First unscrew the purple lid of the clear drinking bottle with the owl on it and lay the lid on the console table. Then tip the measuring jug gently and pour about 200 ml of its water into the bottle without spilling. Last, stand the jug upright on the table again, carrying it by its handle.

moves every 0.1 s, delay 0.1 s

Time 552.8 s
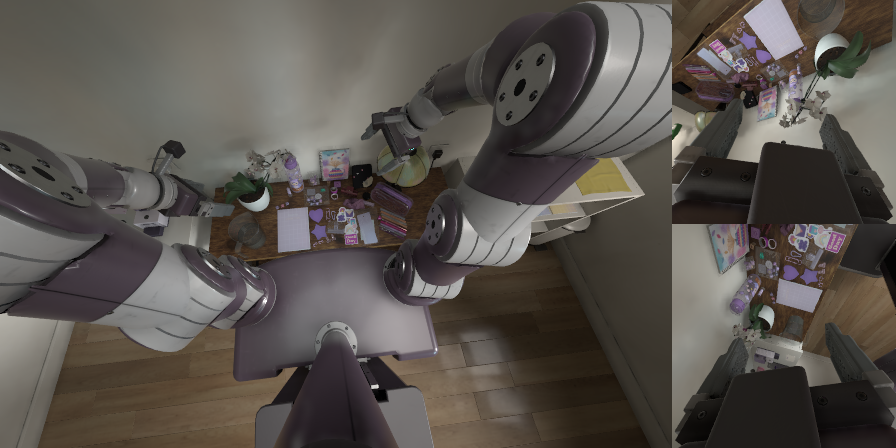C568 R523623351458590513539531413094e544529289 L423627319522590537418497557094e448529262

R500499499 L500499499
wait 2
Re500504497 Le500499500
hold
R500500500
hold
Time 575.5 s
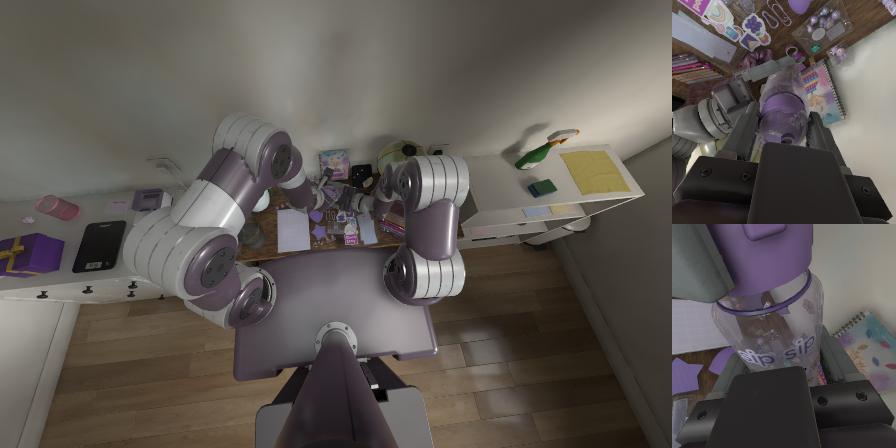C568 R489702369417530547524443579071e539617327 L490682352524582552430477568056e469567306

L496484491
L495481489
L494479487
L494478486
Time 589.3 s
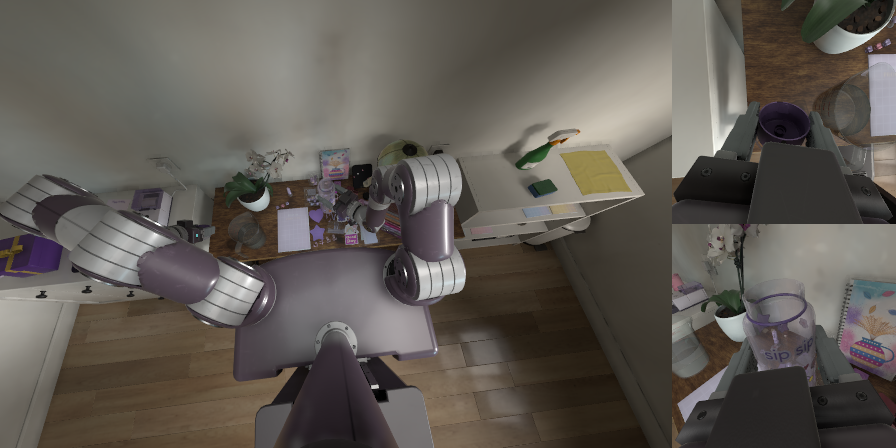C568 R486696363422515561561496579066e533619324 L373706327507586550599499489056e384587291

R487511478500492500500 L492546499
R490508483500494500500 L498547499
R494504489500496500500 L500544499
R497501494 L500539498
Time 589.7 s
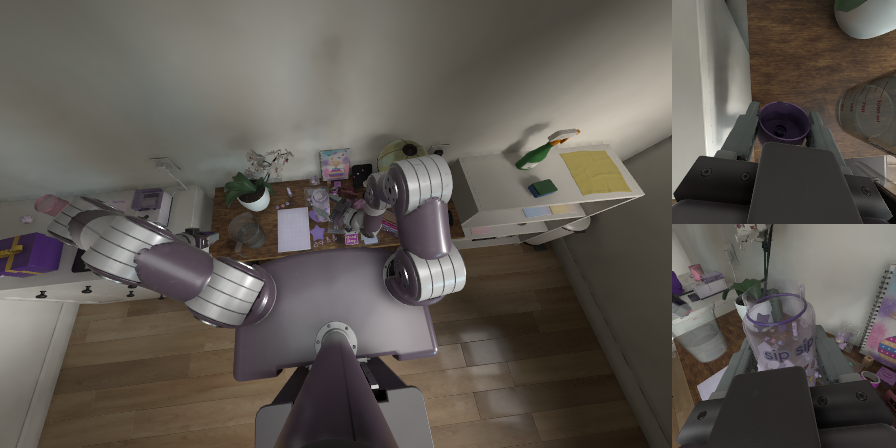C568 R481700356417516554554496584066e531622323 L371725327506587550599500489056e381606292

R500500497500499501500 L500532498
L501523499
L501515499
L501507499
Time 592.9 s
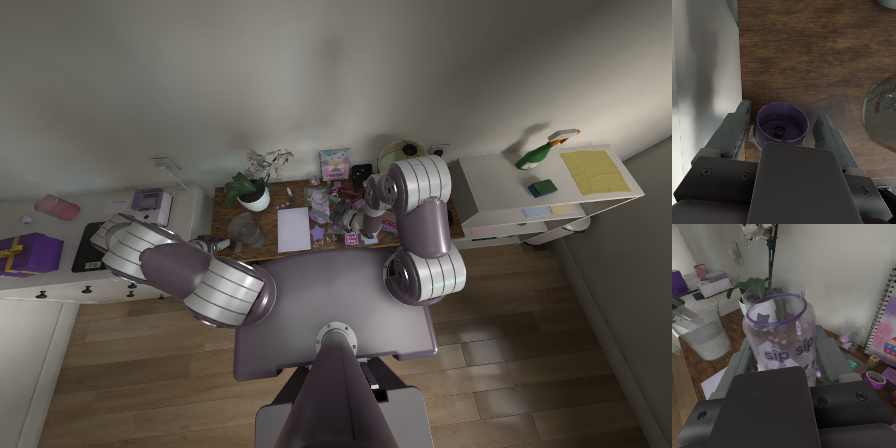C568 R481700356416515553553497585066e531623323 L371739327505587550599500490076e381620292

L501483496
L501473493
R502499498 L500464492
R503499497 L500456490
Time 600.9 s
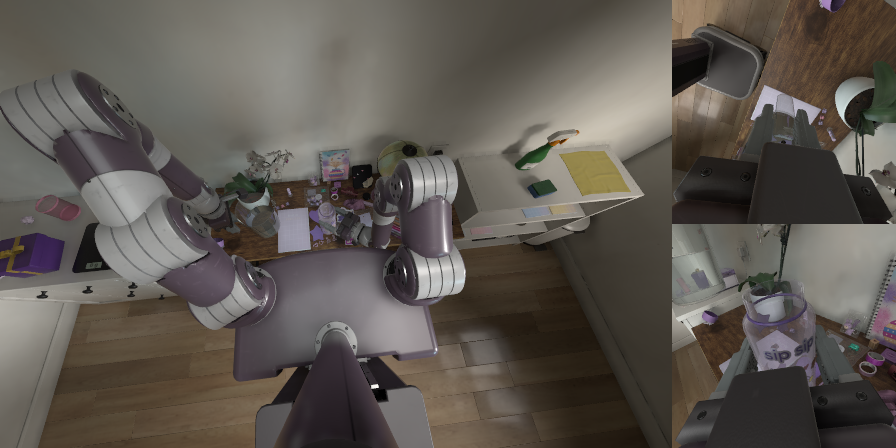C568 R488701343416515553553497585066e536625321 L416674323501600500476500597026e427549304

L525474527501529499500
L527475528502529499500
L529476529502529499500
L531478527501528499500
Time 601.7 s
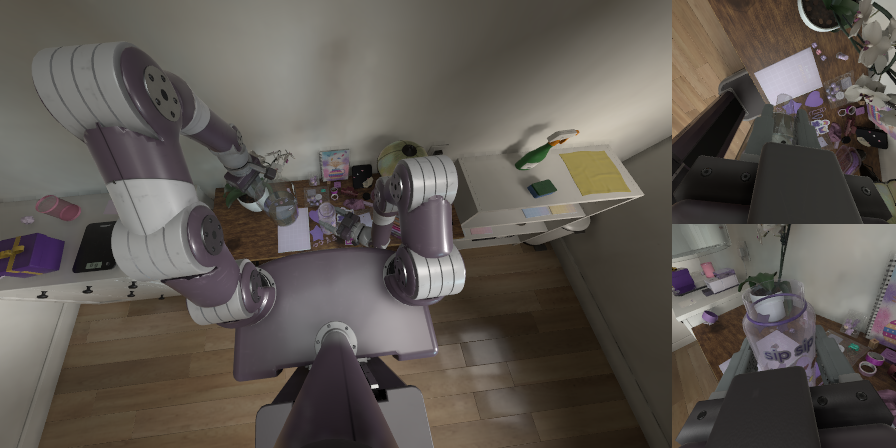C568 R488701343417515553553497585066e536624321 L439657345497600502557500582026e446542303

L540484521503528501500
L541484520503528501500
L542486519504528501500
L543488517504529501500
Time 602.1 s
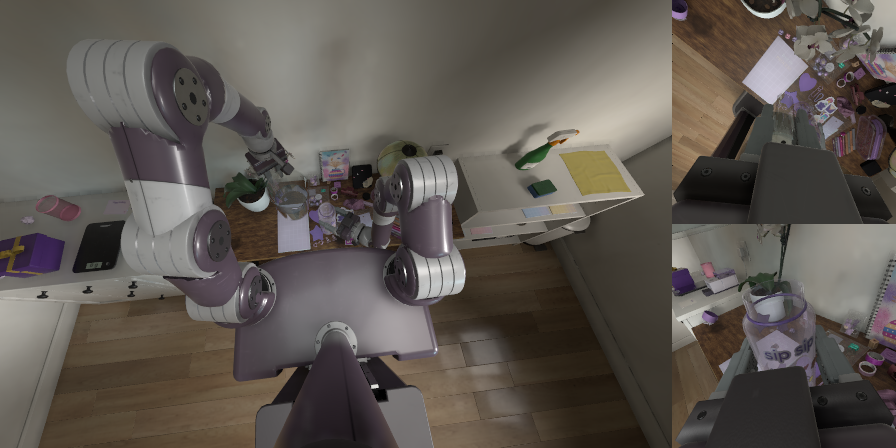C568 R488701343416515553553497585066e536624321 L457651356495599510588500548026e454542303

L543492515503528500500
L543495514503528500500
L541499514504527500500
L540502513504526500500
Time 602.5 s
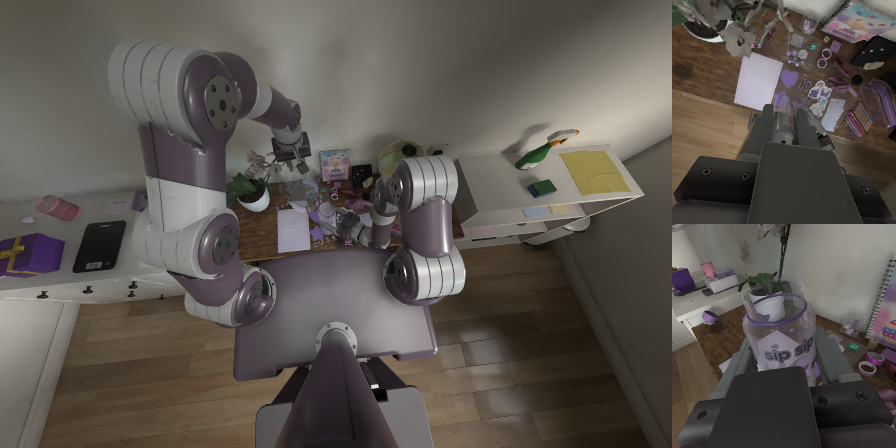C568 R488701343416515553553497585066e536624321 L473649362497598517599500513026e462543304

L540507514504523499500
L539511514504520499500
L539515515505518498500
L537519516505516498500
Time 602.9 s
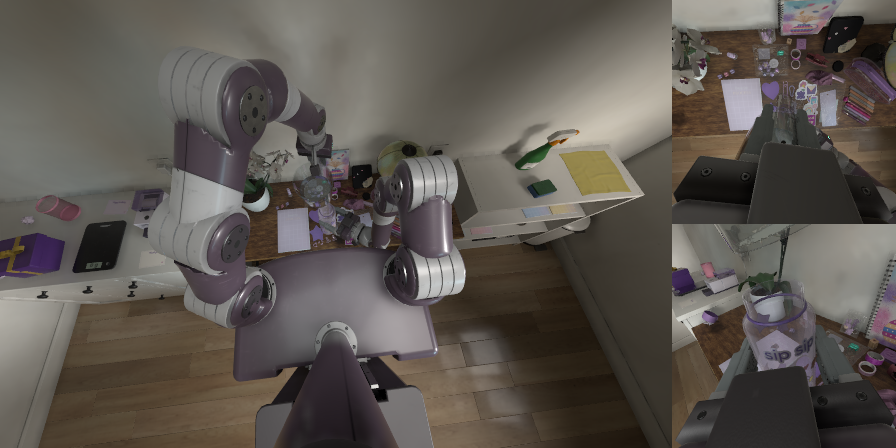C568 R488701343417515553553497585066e536624321 L489654368504597525598501481026e469549309

L533522517505513498500
L530524518505512498500
L526525516507509497500
L521523513508507496500
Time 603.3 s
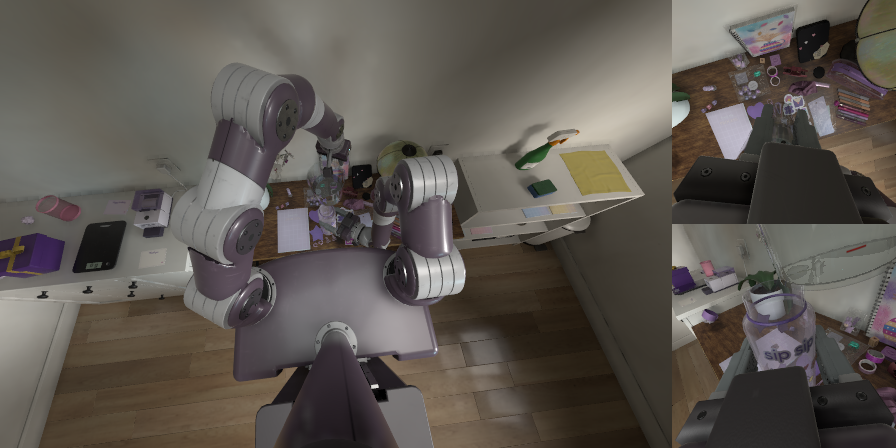C568 R488702342417516553553497585066e536625321 L503663376512594531592501462026e476559315

L514516509510505495500
L509511504510504494500
L503504499511502494500
L498499496513501493500
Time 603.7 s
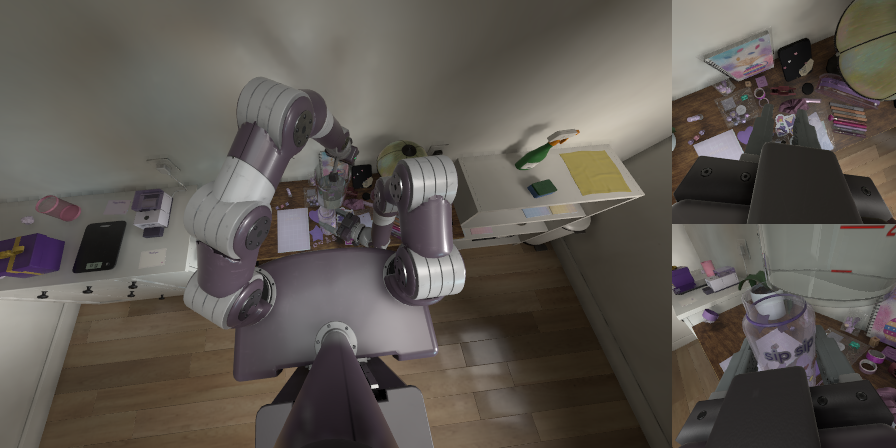C568 R488702342416516552553497585065e536625321 L509669380520589540589500454026e477562316

L494496494515500493500
L492495492514499494500
L493496491512499495500
L494498492510499496500
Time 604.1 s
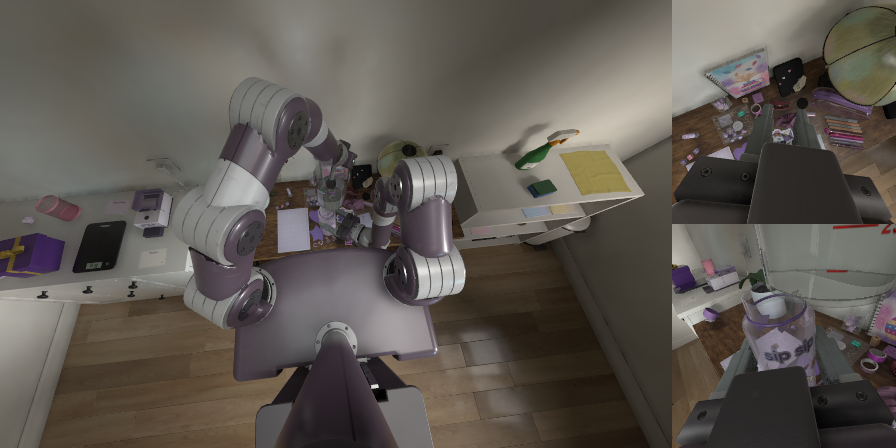C568 R488702342416517552552497585065e536625321 L509665378527580554589501454026e476559313

L495501494508499496500
L496503495506499497500
L496504496
L497505496
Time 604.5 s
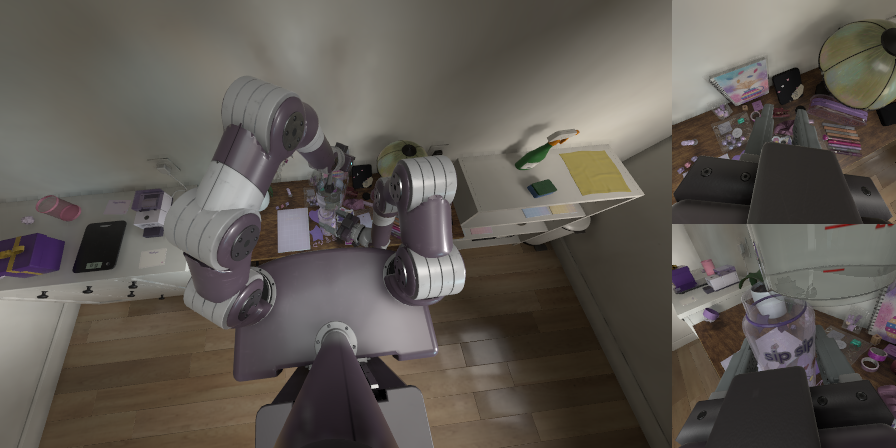C568 R488703342416517552553498585065e536625321 L508663377530575559589501454026e475558312

hold
hold
L497503498502500499500
L498500499
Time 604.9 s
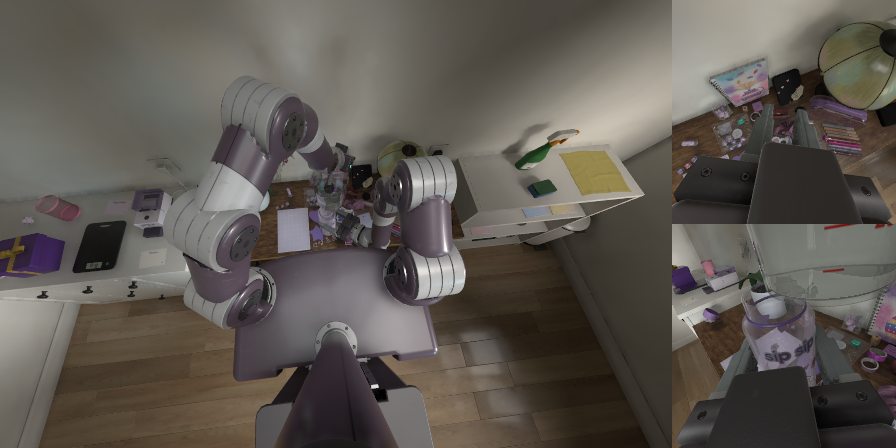C568 R488702342416516552553498585065e536625321 L508663377530575559589501454026e475558312

L499497502
L499496502502499500505
L499497502
hold
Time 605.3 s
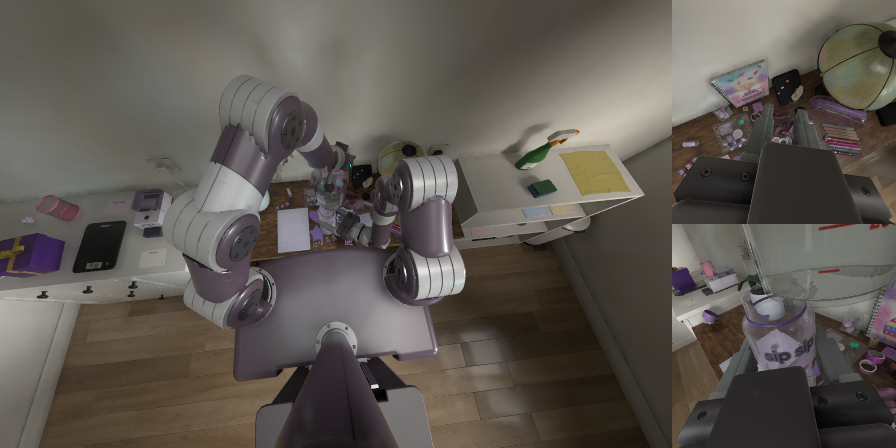C568 R488701343417516553553498585065e536624321 L508661378530575559589501454026e475558312

hold
hold
hold
hold
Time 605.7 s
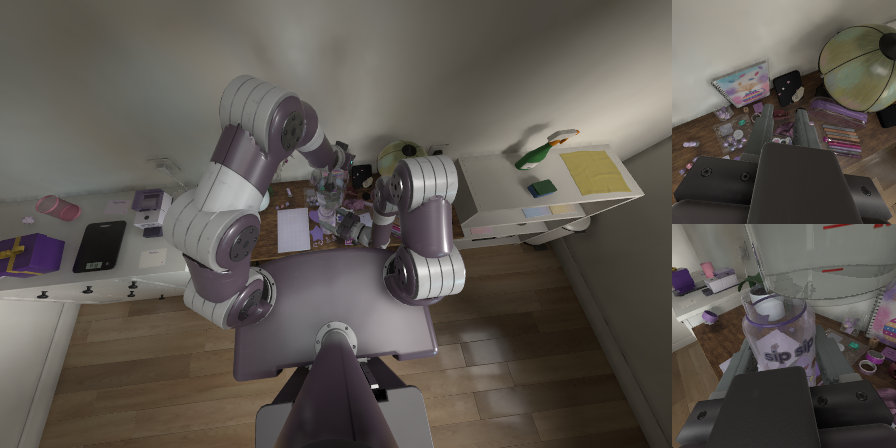C568 R488701343417516553553498585065e536624321 L508661378529575559589501454026e475558312

hold
L500498498499501501500
L500498497497500502500
L500500496493500504500
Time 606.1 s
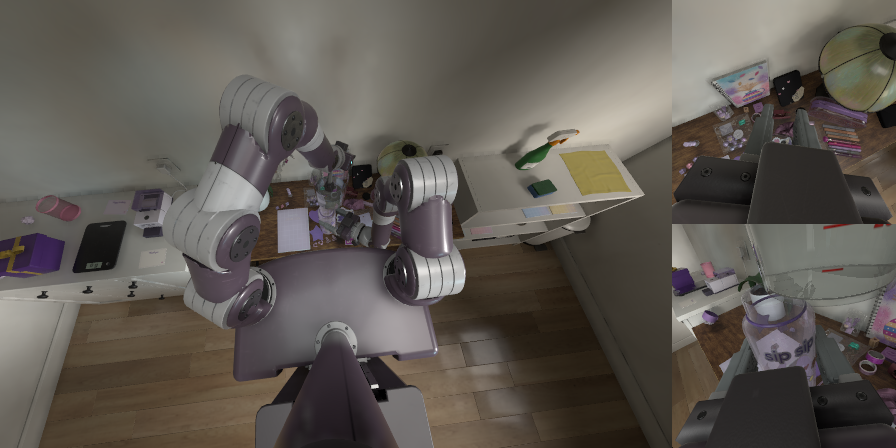C568 R488701343416515553553497585065e536624321 L508661378529575559589501454026e475558312

L499501495490500505500
L498501495489500506500
L499500495489501504500
L499500495490501504500
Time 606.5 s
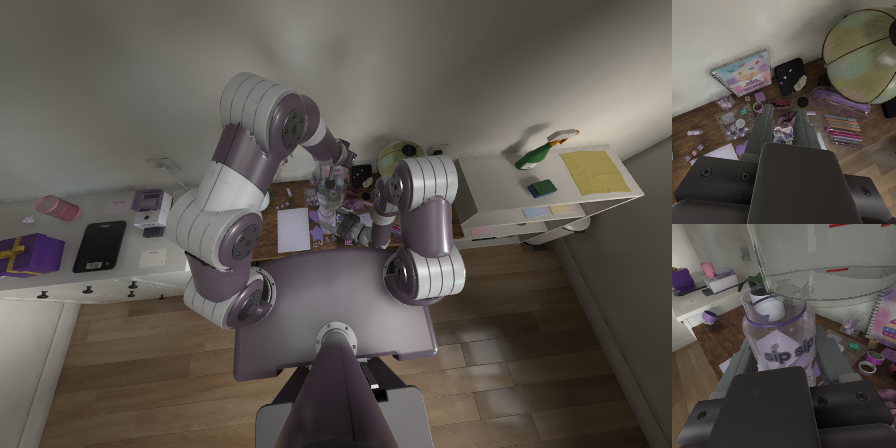C568 R488701343417515553553497585065e536624321 L508663377523584549589502454026e475557312

L496501495490499506500
L495502493488499507500
L496501493487499508500
L498501492486500506500
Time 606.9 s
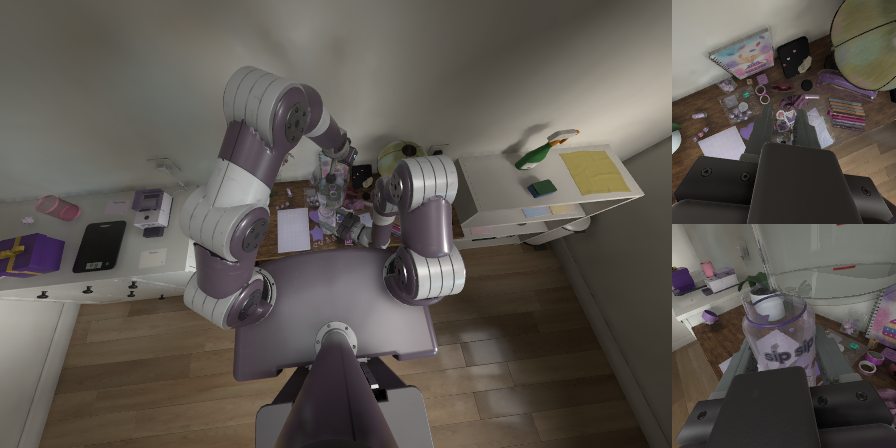C568 R488701343417515553553497585065e536624321 L507664375517592535589501454026e477557315

L498500492486500506500
L497500492487500506500
L497499493488500506500
L497499494488500505500
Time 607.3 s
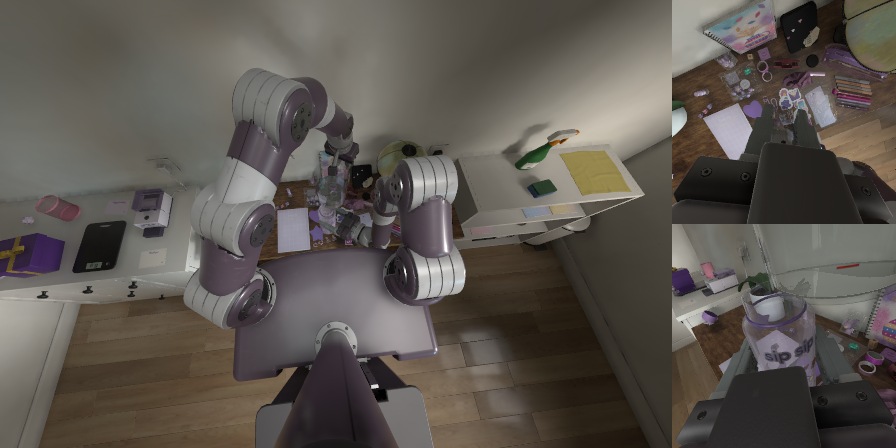C568 R488701343417515553553497585065e536624321 L506665373508598518589501454026e478560317

L498499495490500504500
L498499495493500503500
L499498496496500502500
L499497497
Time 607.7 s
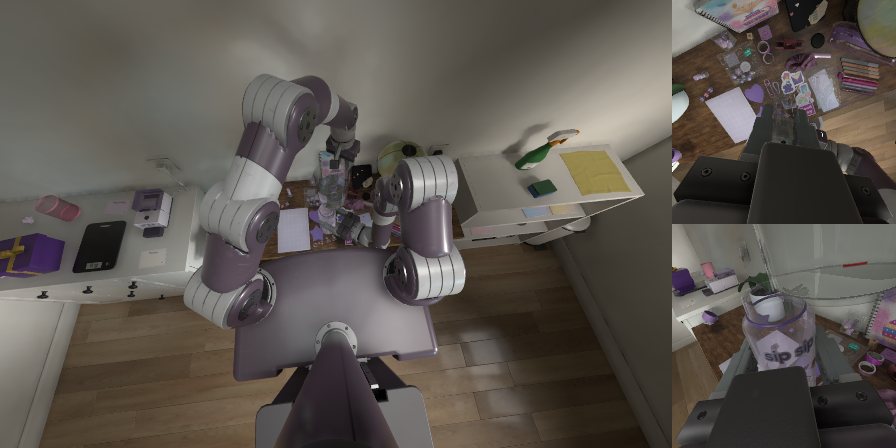C568 R488701343416515553553497585065e536624321 L505665371503600506589500454026e479563319

hold
L499497498499500501490
hold
hold
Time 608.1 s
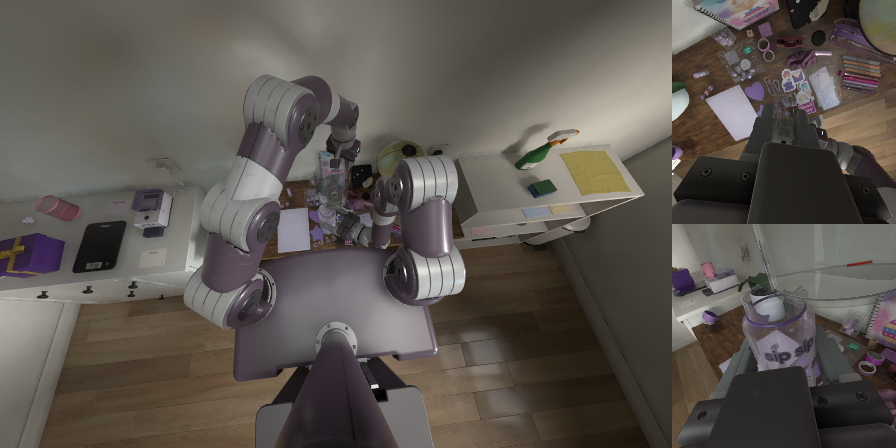C568 R488701343416515553553497585065e536624321 L505665371502600506589501454026e479563319

hold
hold
hold
L498498498
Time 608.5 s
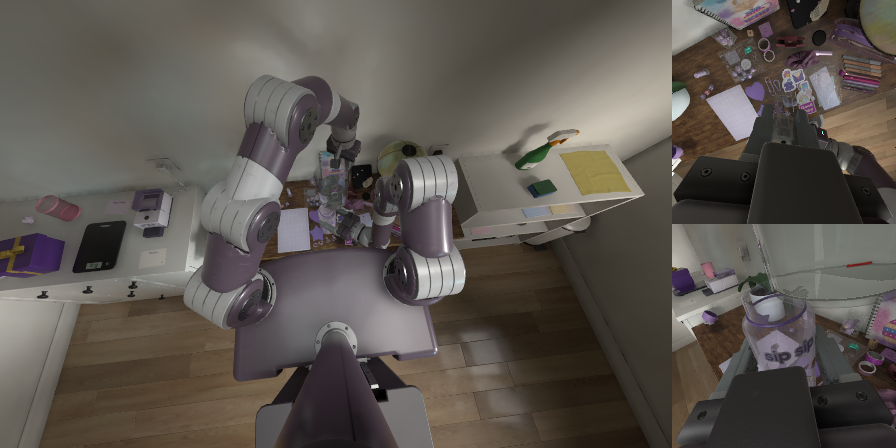C568 R488701343416515553553497585065e536624321 L505665371502600506589501454026e479563319

L497498498
hold
hold
hold
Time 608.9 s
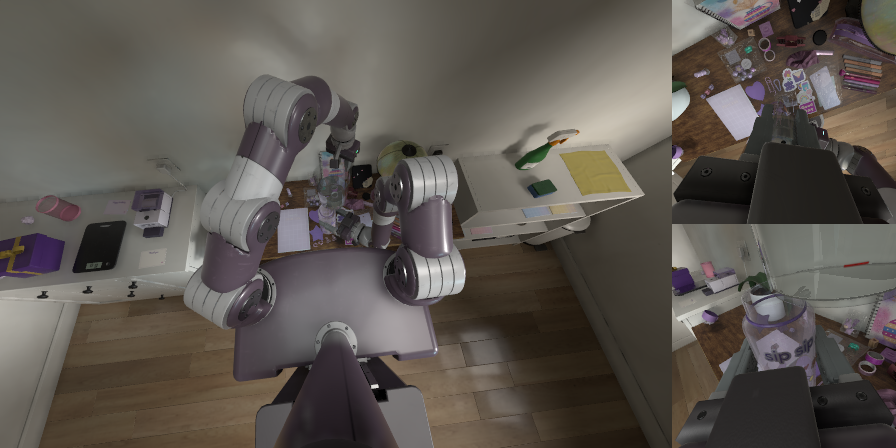C568 R488701343416515553553497585065e536624321 L505665371502600506589501454026e479563320

L499496498
L500493499499500500500
L501489502500500499500
L502486505
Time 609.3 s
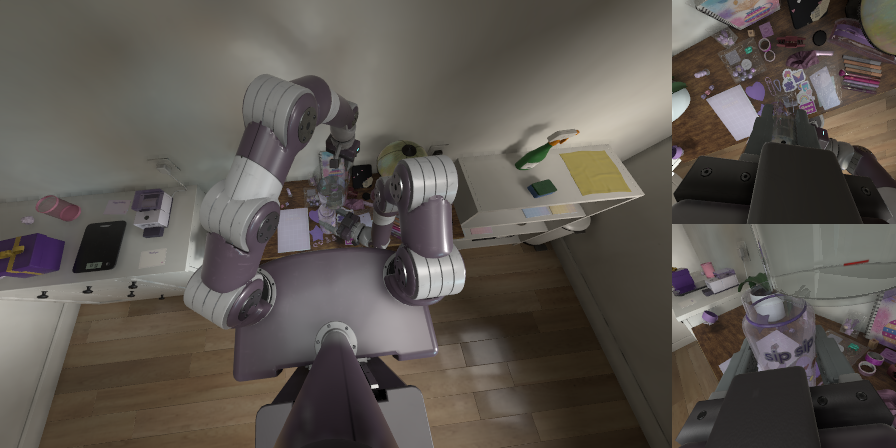C568 R488701343416515553553497585065e536624321 L505664372503600506589501454026e478562319

L505487511501499499500
L508489516503499499500
L510492519505500498500
L510494519506500497500
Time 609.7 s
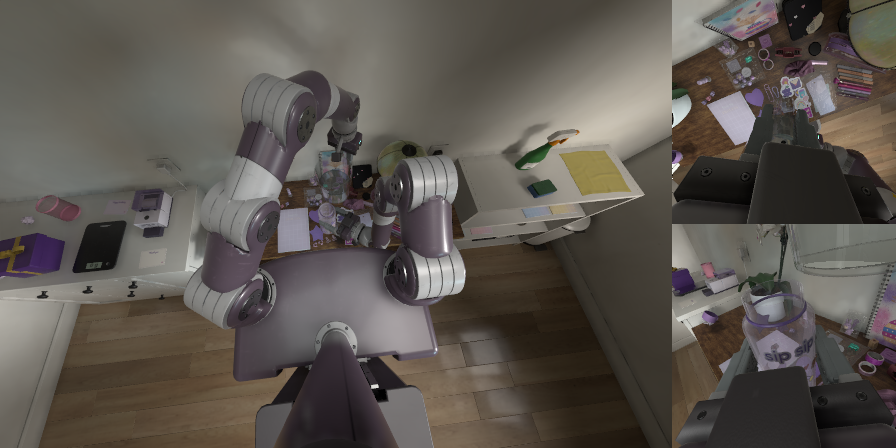C568 R488701343416515553553497585065e536624321 L508661378505599511589501454026e479563320

L507499514508500496500
L504504509510500495500
L501509502510500495500
L499512498511500494500
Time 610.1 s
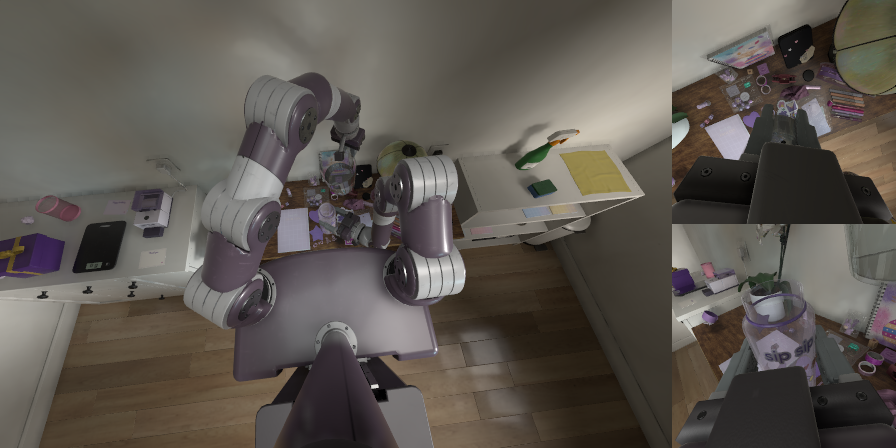C568 R488701343416515553553497585065e536624321 L511662384513596526589501454026e479563319

L496513494511500494500
L495512490510500495500
L494508487509500495500
L494503487510500495500
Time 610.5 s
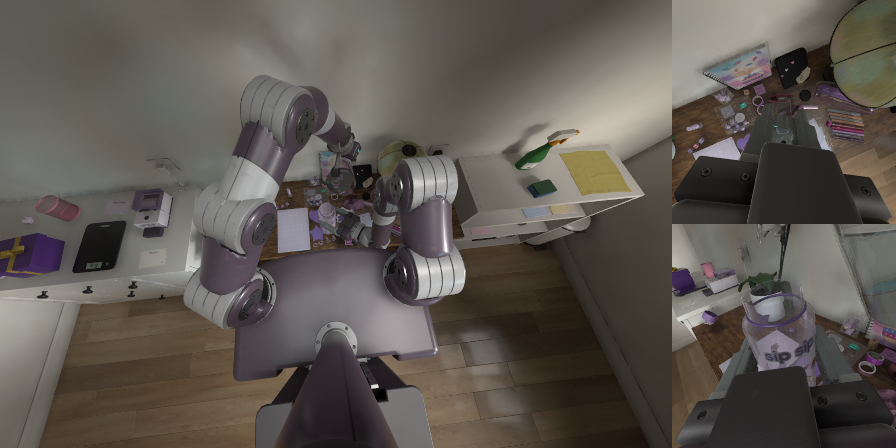C568 R488701343416515553553497585065e536624321 L511668383522588543589501454026e478562318

L494497488511499495500
L495492488511500495500
L495489489509500495500
L495488490508500496500
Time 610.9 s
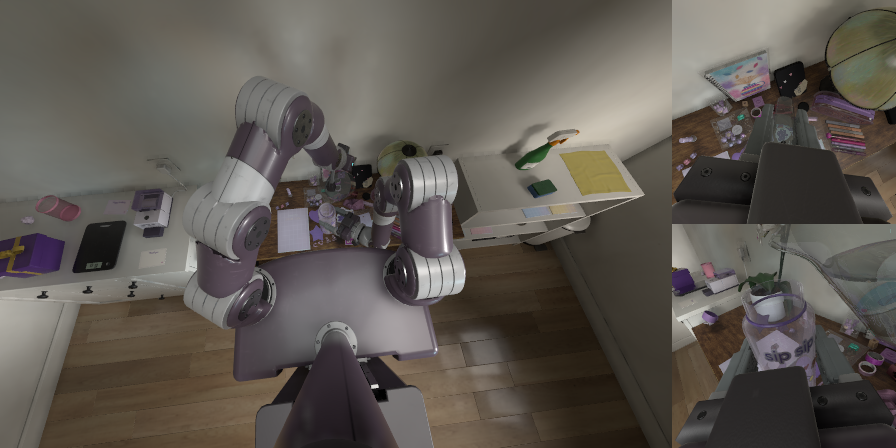C568 R488701343416515553553497585065e536624321 L508667379529576558589501454026e477561316

L496489493507500497500
L498491496505500498500
hold
L500497498500500499500
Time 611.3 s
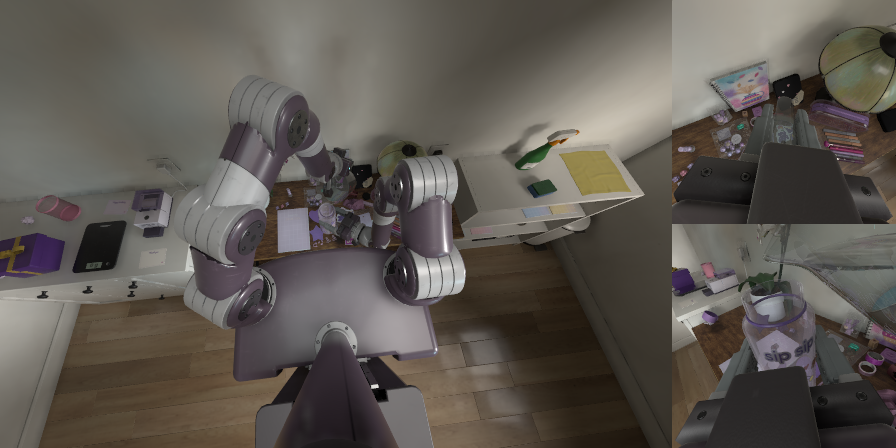C568 R488701343416515553553497585065e536624321 L507664377532569565589501455026e476560314

hold
hold
hold
L499497498
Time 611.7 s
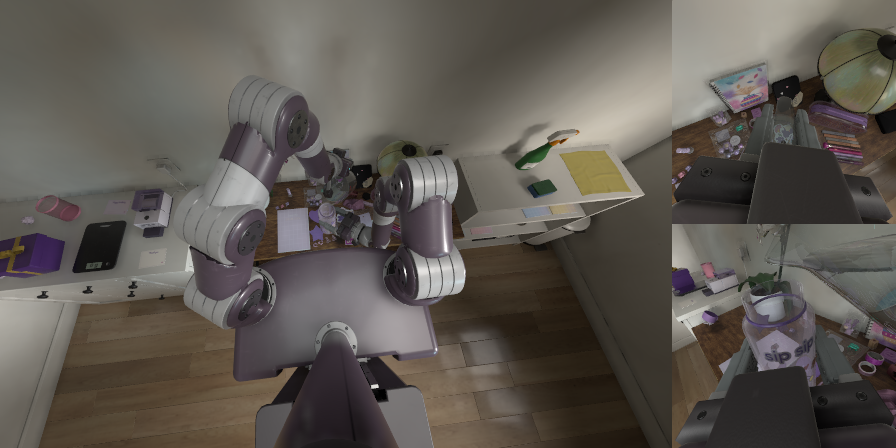C568 R488701343416515553553497585065e536624321 L507664377532569565589501455026e476560314

hold
hold
hold
hold
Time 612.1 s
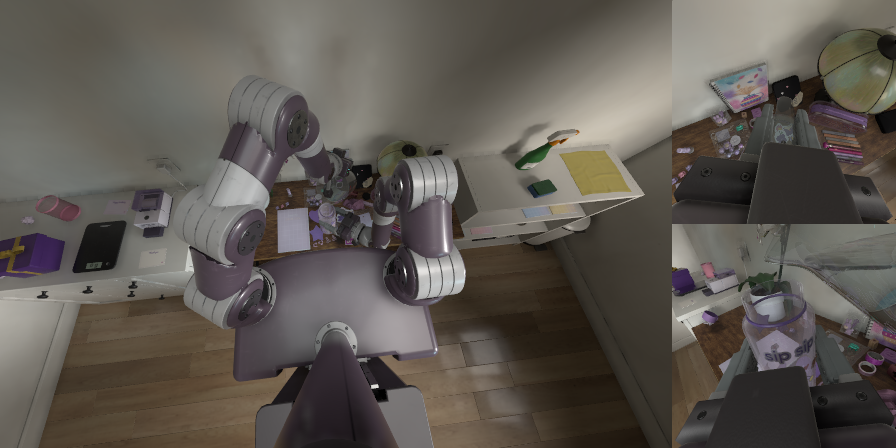C568 R488701343416515553553497585065e536624321 L507664377532569565589501455026e476560314

hold
hold
hold
hold
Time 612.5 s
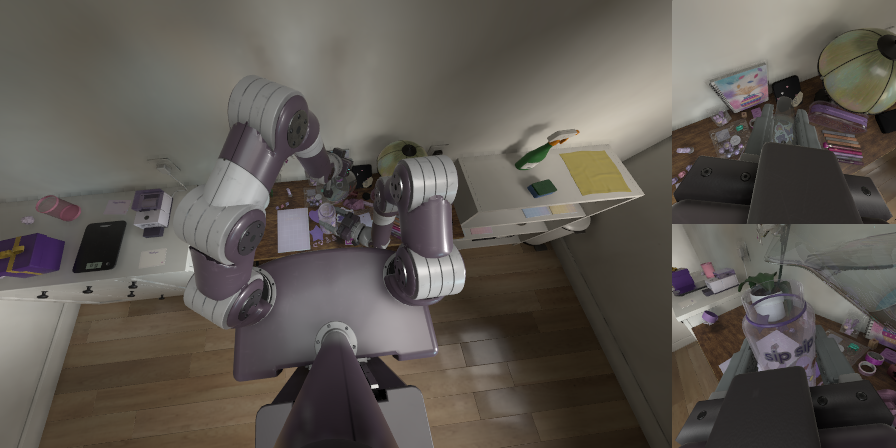C568 R488701343416515553553497585065e536624321 L507664377532569565589501455026e476560314

hold
hold
hold
hold
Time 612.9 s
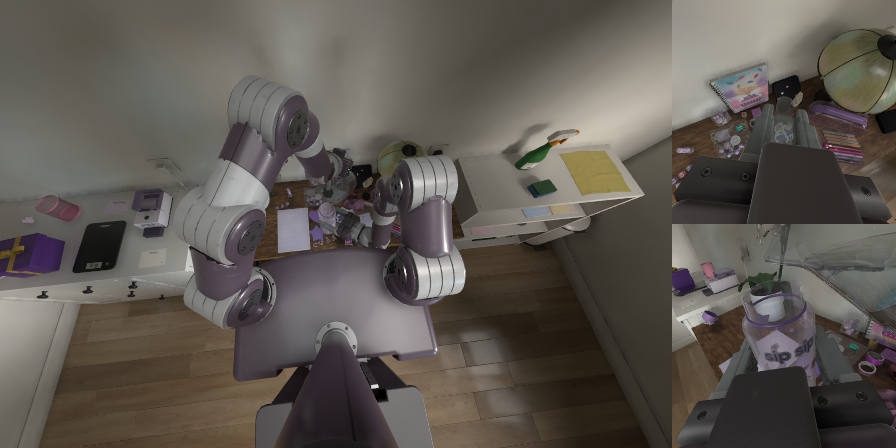C568 R488701343416515553553497585065e536624321 L507664377532569565589501455026e476560314

R498499498
hold
hold
hold
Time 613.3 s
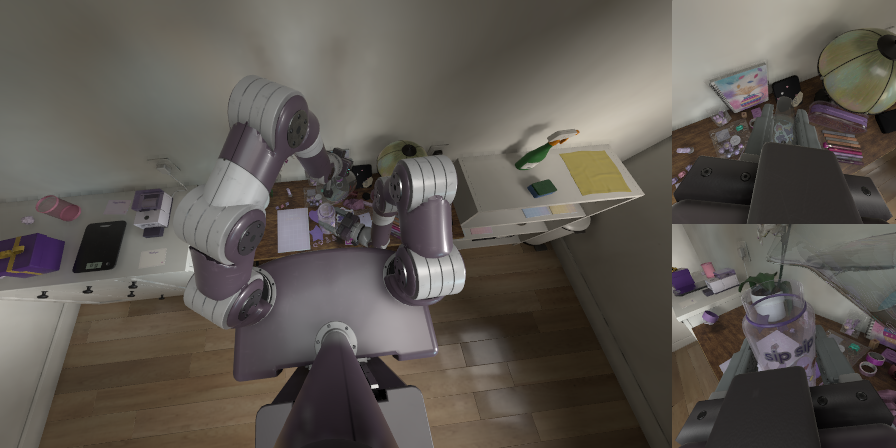C568 R487701342416515553553497585065e535625321 L507664377532569565589501455026e476560314

L499497497500500500500
L499495497501500499500
L499493496503500498500
L499492495504500498500
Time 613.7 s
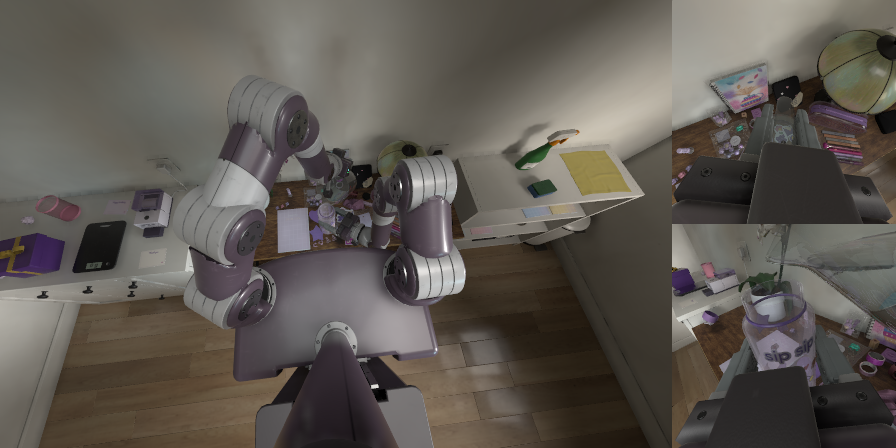C568 R487701342416515553553497585065e535625321 L507663376533568566589500455026e476559314

L499492493504500498500
L499491494505500498500
L499491494505500498500
L499492495504500498500
